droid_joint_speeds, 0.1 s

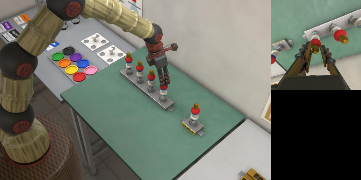R joints 6 19 24 91 -5 34 -163, 669 -77 164, 19 -7 -98, 33 94 0, 27. Torso joints 273. Base. Camera -88 -809 1203, 43 53 -73, 76 -65 -3

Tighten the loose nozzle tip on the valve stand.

[0.07, 0.27, -0.16, -0.30, 0.26, 0.57, -0.26, 0.79, 0.000, 0.000, 0.000, 0.00]
